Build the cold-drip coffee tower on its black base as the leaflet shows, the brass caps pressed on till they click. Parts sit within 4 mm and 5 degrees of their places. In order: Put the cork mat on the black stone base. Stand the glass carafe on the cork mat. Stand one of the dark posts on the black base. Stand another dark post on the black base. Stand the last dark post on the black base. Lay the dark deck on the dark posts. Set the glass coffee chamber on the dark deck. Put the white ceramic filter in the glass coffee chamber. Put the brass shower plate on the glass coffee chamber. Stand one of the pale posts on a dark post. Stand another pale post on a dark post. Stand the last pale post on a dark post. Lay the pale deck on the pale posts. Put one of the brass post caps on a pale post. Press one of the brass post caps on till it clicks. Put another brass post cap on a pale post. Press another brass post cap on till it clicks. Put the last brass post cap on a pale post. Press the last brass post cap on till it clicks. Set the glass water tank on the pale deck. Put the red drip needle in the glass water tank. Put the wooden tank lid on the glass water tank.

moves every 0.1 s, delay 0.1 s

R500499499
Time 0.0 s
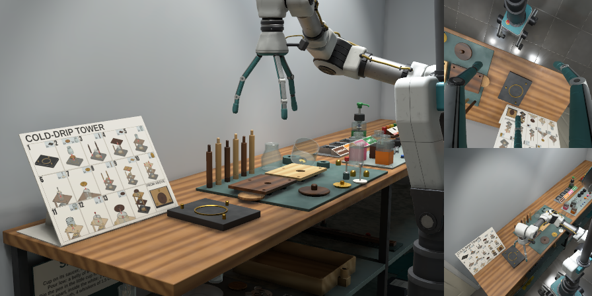C511 R530551652500600500429500429175t500404700i583548700m417548700e581518717

R501498498
R501494498e501495499
R501488498e502490498
R501482498e504484498
R501478498e504478497
R501473498e505474497
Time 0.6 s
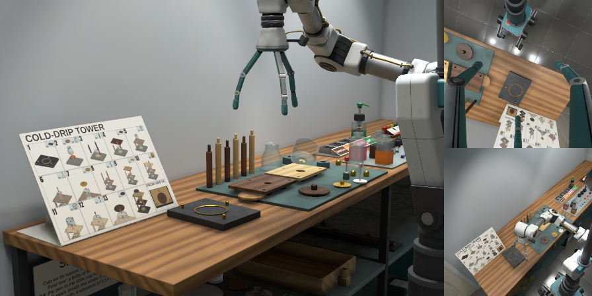C511 R530548652500600500429500429175t500404700i583548700m417548700e582515716

R501470498e505472496
R500469499e504472496
R499469500e504472496
R500472499e504474497
R500477498e503478498
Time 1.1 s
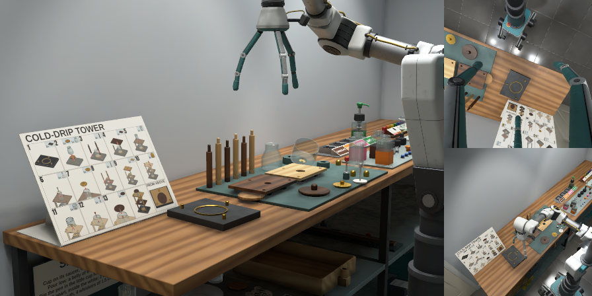C511 R530535652500600500429500429175t500404700i583548700m417548700e584502714

R500477499e502478498
R500474499e502475498
R500472499e502474498
R500472499e502474498
R500474499e502476499
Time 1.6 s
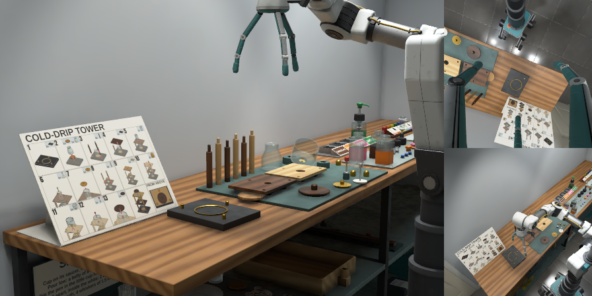C511 R530523652500600500429500429175t500404700i583548700m417548700e586491713

R500476499e502476499
R500479498e501479500
R501476498e501477499
R500477498e501478500
R500475499e501476500
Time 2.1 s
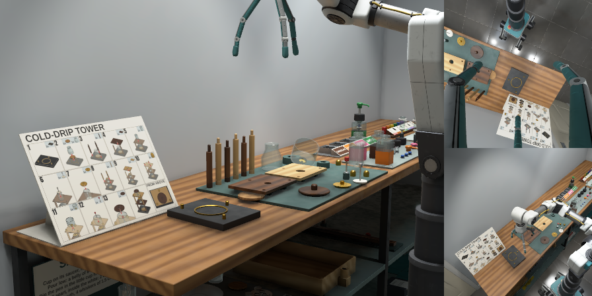C511 R530513652500600500429500429175t500404700i583548700m417548700e586480713

R500475499e501476500
R500475499e500477500
R501475498e500477500
R501474498e500476500
R501474498e500475500
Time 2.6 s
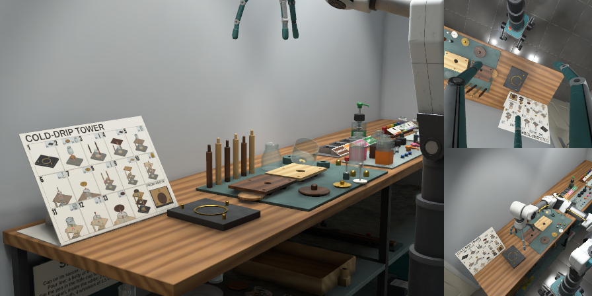C511 R530502652500600500429500429175t500404700i583548700m417548700e587469712

R500474499e500475500
R500476499e500476501
R500480499e500479502
R501486498e500486502
R501492498e500491501
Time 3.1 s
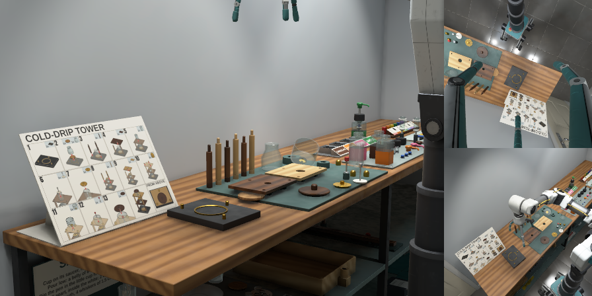C511 R530491652500600500429500429175t500404700i583548700m417548700e587458713

hold
hold
hold
B500501502
B500504511
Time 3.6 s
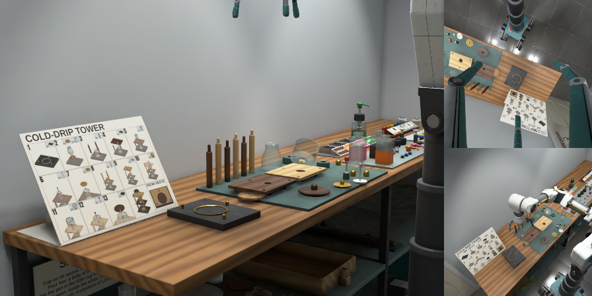C511 R530489652500600500429500429175t500404700i583548700m417548700e587456713

B501510526
B501517543
R495500494 B501523555
B501526562
B501526564
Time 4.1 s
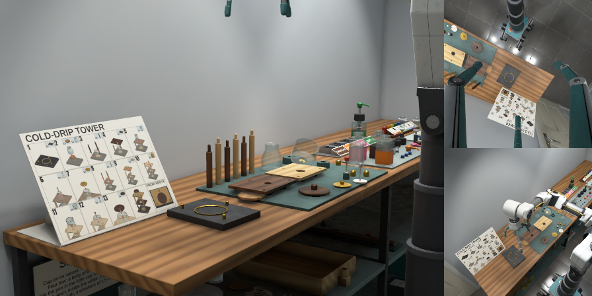C511 R524489636500600499438499421175t500404700i583548700m417548700e572455701

B501523560
B501519550
B501513536
B500506519
hold
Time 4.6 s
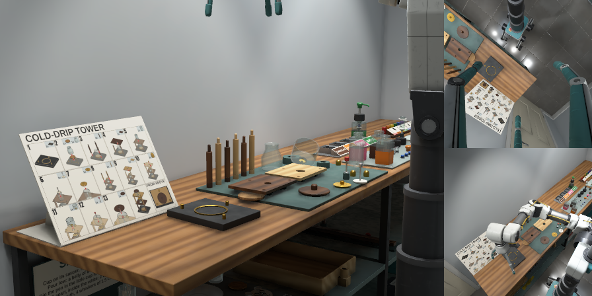C511 R514489602500600501455501411175t500404700i583548700m417548700e550455679

hold
hold
hold
hold
hold
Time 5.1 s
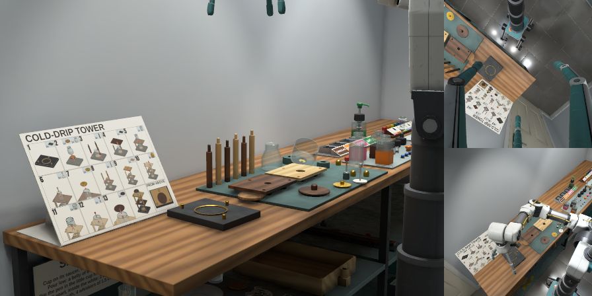C511 R516489603500600500456500410175t500404700i583548700m417548700e550456679

hold
hold
hold
hold
R502510508501500499500t500503500i497499500m503499500e504495513
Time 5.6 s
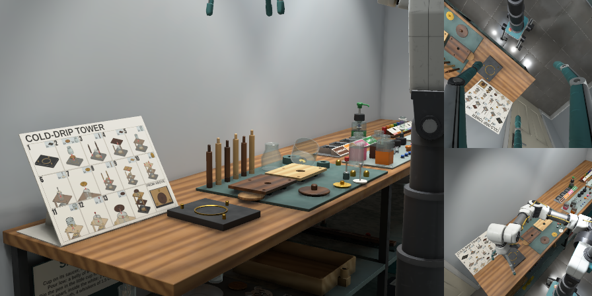C511 R515489602500600500456500410175t500404700i583548700m417548700e549455678

R502521518502501499500t500509500i492496500m508496500e508490525
R502533531504502498500t500512500i490494500m510494500e514483536
R503541538504502497500t500511500i491494500m509494500e517481539
R503545542505502497500t500511500i491494500m509494500e520477537
R503547543505502497500t500511500i491495500m509495500e518485534
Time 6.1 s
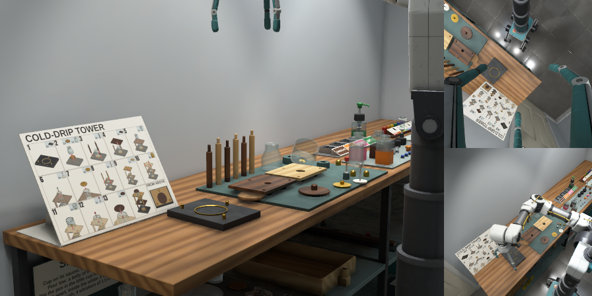C511 R516499612502600504455505411153t500417700i572542700m428542700e554450688

R503547543505502497500t500511500i490495500m509495500e513500531
R503548543505502497500t500511500i490495500m510495500
R503548542505502497500t500511500i490494500m510495500
R503548542505502497500t500503500i496497500m504498500
R503547541505502497500t500517499i479488499m521488499
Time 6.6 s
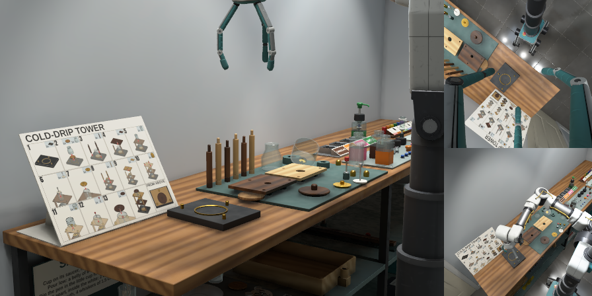C511 R517521632507599511452513413117t500435700i556533700m443533700e559451703

R503547541506502497500t500503500i498499500m503498500
R502548542506502497500t500512499i486492499m514491499e507522521
R502548542506502497500t500493500i508505500m492504500
R502547542505502497500
R503548542505502497500i509505500
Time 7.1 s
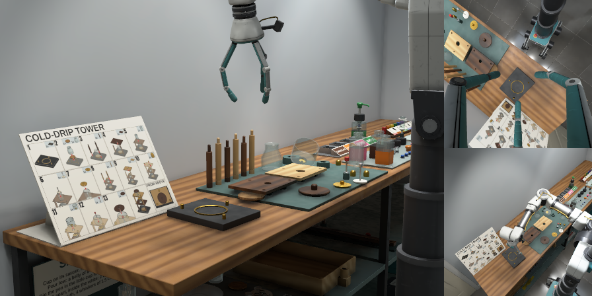C511 R518543652513597519450523416089t500447699i543525699m457525699e562462713

R503547542506502497500
R503548542506502497500m499501500
R503548542506501497500e508523513
R503548542505501498500e508523513
R503547542505502498500
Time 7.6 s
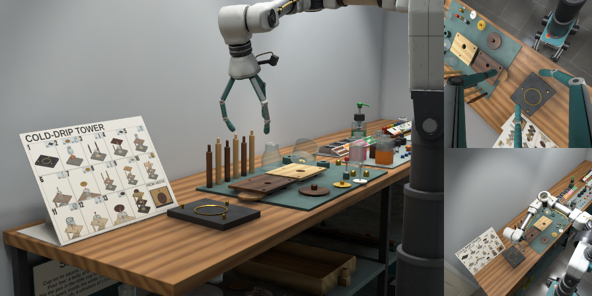C511 R520565673519595526449532420107t500439699i552530699m448530700e566473720

R503547542505502498500
R502547542506502497500
R502548542506502497500
R502548542506502497500
R503548543506502498500
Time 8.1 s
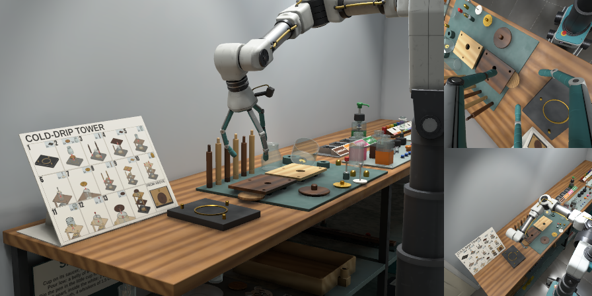C511 R521587693524591533449541424107t500439699i552530699m448530700e568484723

R503547542505501498500
R503545541505501498500
R502538534504501498500
R502529526504501499500
R501516515
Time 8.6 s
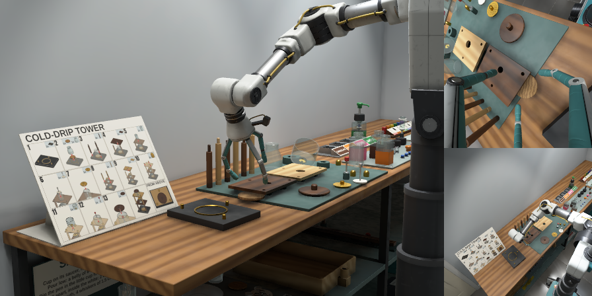C511 R522608712529588539449548429107t500439699i552530699m448530700e570497723

hold
hold
hold
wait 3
R500498497
hold
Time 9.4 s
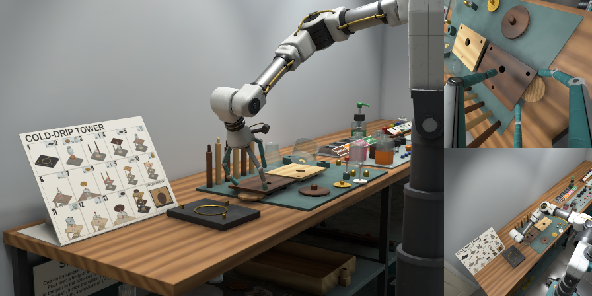C511 R523612716529587540449550430107t500439699i552530699m448530700e571500723

hold
R501498498
hold
hold
R500508500
R499517500500500499500
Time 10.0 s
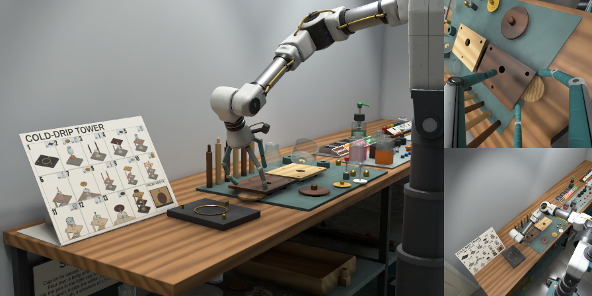C511 R523612716529587540449550430107t500439699i552530699m448530700e571500723

R500522500
R500519499
R501512499
hold
hold
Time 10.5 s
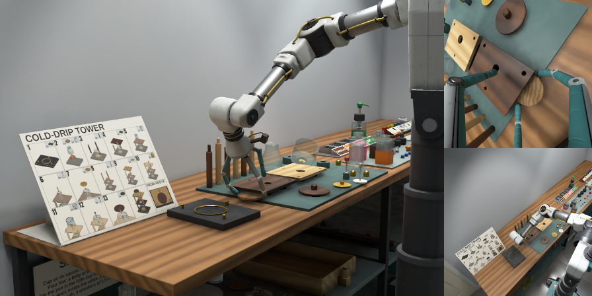C511 R522620716530586540449550430107t500439699i552530699m448530700e570505719

hold
Rm499501500
R501499499
R501498499
Rm499502500
hold
R500499499
hold
Ri492495500m499500500
Rm508495500
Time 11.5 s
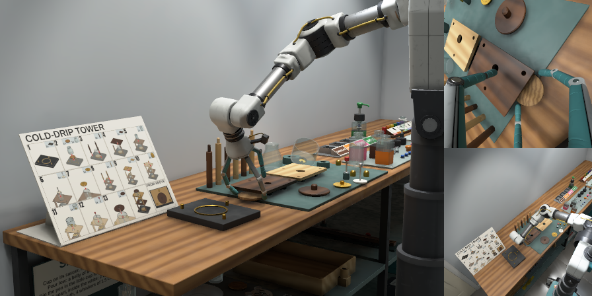C511 R522620716530586540449550430107t500439699i552530699m448530699e570505720

Ri492496500
Ri493496500
Ri492496500
Ri492496499m504498500
Ri491497499
Ri491499499
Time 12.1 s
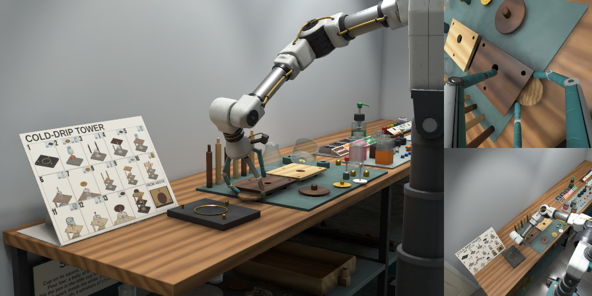C511 R522620716530586540449550430094t500439699i541522699m453526699e570505719

Ri491500500
Ri491501500
hold
hold
R510499492
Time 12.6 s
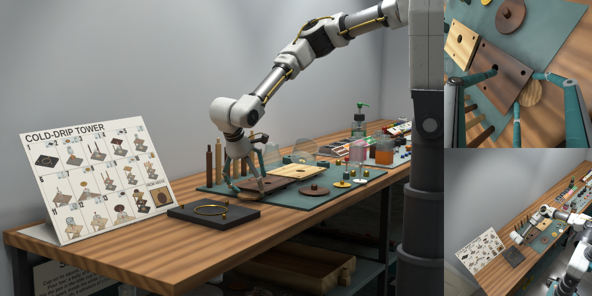C511 R522619716530587540449550430092t500439699i538522699m453523699e570505720

R520500485
R528500479e507497510
R531500477i502497500e506497509
R531500477i504496500m506500500
R531500478i505496500
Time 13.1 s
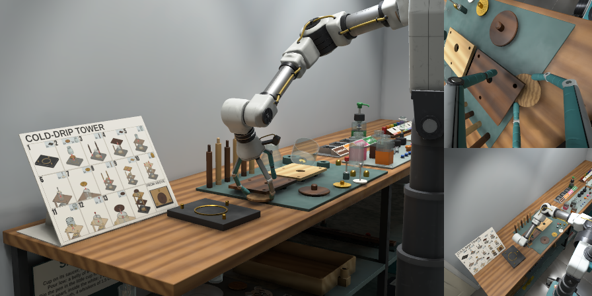C511 R531619710529587540449550430091t500439699i536521699m452523699e572504723

R530499479i503499500
R528499481i499502500
R524499490
R520500499i498502500m503501500
R514500504i498501500
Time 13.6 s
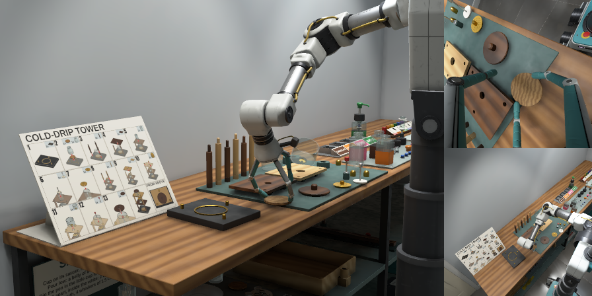C511 R543619703529587540449550430091t500439699i538520699m454523699e575505726

Ri497501500m504500500
Ri496501500
Ri494501500
Ri493501500
Ri495500500m503499500
Ri499500500m502500500
R500499500i501500500m501500500
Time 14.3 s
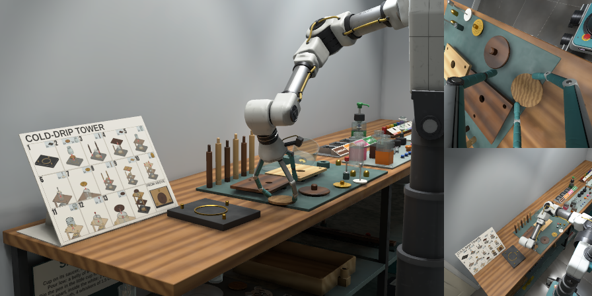C511 R546619704530587540449550430092t500439699i537522700m453524699e577504728

R500492500t500498500i502501500m499501500
R501486500t500497500i503501500m498501500
R500486499t500497500i503502500m497501500
Rt500496500i506503500m494503500
Rt500499500i509506500m496504501
Rt500501500i511506500
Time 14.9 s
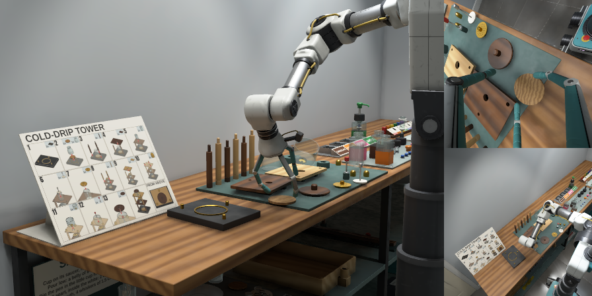C511 R546616704530587540449550430100t500436699i542524700m450526699e578502729

Rt500503500
R501497499i497498500m503499500
R501489499499500501500t500507500i496498500m504498500e501490504
R500482499498500502500t500510500i496498500m504498500e505486509
R500484499496500504500t500505500i498499500m504498500
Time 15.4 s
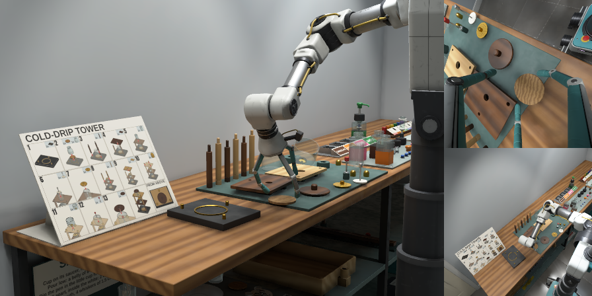C511 R546615704530587540449550430103t500439699i548527700m450529700e578501730

R500491498494500505500i499500500m501500500
R500497499492500506500t500504500i493496500m507497500
R499500498491500506500t500503500i499500500m502499500
R500500499491500506500t500504500i496498500m505497500
R500501499491500506500t500499500i503501500m499501500
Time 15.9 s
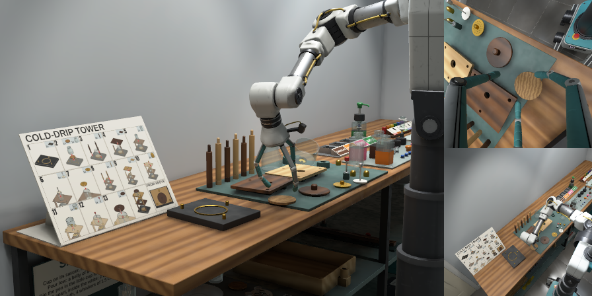C511 R545611703523592531446539426089t500448699i543525700m456526700e584498736

R500502498489500508500t500499500
R499503498487500510500t500499500m498501500
R500504498485500511500
R500504499485500512500
R499503499487500510500
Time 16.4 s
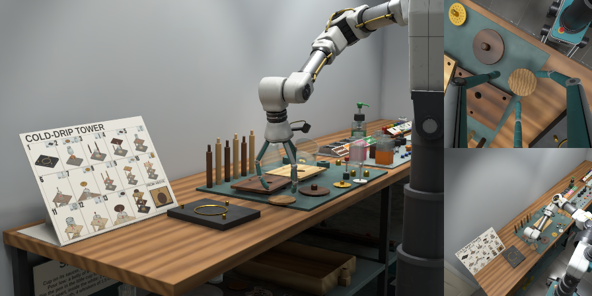C511 R544613702511598514442518420091t500448699i545526700m455526700e597498744

R499502499490500508500
hold
hold
hold
hold
